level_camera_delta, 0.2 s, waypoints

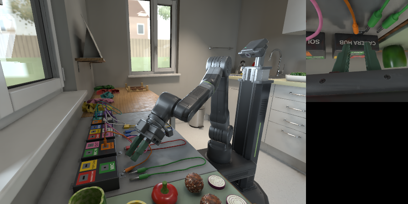R -76 299 446, -59 67 -45, 60 0 -80, 24. Base. Camera 1103, 0 25 97, 100 2 0

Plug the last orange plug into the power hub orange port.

R496511498500500500496 B500500500
